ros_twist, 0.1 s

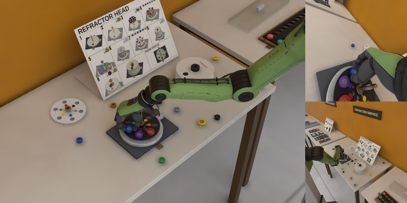R 646 -287 55, 1 1 -100, 94 -35 1, 23, tips 15 25 124, 24 63 125, 6 63 125, -10 43 56. Base. Camera 793 826 1286, -15 -70 -70, -98 20 1

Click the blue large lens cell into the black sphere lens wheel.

twist: {linear: {x: 0.000, y: -0.001, z: 0.015}, angular: {x: 0.00, y: 0.00, z: 0.00}}
gripper: {position: 0.027}
thumb: {thumb_x: 0.000, thumb_y: -0.019, thumb_z: 0.002}
index: {index_x: 0.001, index_y: 0.023, index_z: 0.001}
middle: {middle_x: 0.000, middle_y: 0.021, middle_z: 0.002}
ring: {ring_x: 0.000, ring_y: 0.000, ring_z: 0.000}
cmd_vel: {linear: {x: 0.000, y: 0.000}, angular: {z: 0.00}}
